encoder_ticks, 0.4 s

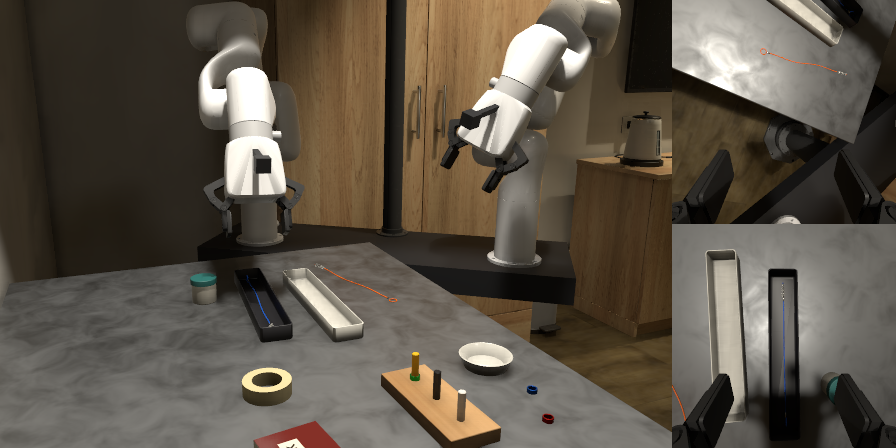R joints -6 13 29 119 -9 23 -4, 612 -94 133, 40 21 -89, 54 -84 4, 89. L joints 29 -36 -24 147 14 54 -26, 407 235 206, 16 -45 -88, -47 -82 34, 89. Camera 1543 313 399, -93 -27 -25, -28 96 0
1983,2200,2379,3400,1948,2308,1997,89,2379,1640,1772,3716,2208,2664,1755,89

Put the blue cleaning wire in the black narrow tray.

done
